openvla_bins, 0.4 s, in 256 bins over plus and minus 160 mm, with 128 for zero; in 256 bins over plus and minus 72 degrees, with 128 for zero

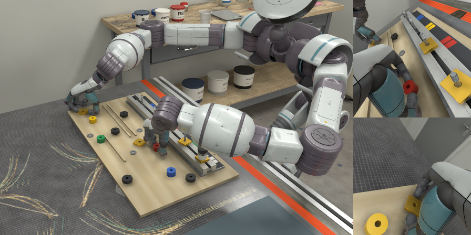R -382 -18 1565, -6 85 52, -97 -17 17, 26, tips 24 27 133, 25 91 135, 9 55 92. L -73 114 1350, -3 84 54, 51 48 -71, 12, tips 25 -34 133, 26 -80 135, 9 -54 86. Base. Camera 806, 1 -86 -52

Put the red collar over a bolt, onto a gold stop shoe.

128 125 126 128 128 128 41 128 133 127 129 124 128 128 128 128 128 128 128 128 128 128 0 128 128 128 128 128 128 128 128 124 128 128 128
